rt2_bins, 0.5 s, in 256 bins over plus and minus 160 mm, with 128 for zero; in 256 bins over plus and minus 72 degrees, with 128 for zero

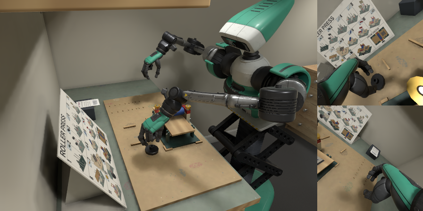R 456 -309 986, 0 0 -100, 100 -1 0, 32, tips 15 24 124, 24 71 125, 6 71 125, -10 41 66, -21 39 59. L 599 90 867, 0 0 -100, -100 1 0, 35, tips 15 -22 125, 24 -72 125, 7 -72 125, -10 -41 66, -21 -39 60. Base. Camera 831 767 1415, -32 -82 -47, -93 36 1

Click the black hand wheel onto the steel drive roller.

0 128 128 128 128 128 128 169 128 128 128 128 128 128 128 128 128 128 128 128 128 128 128 128 129 109 128 128 129 207 128 118 128 128 136 128 128 137 128 128 128 128 128 128 128 128 128 128
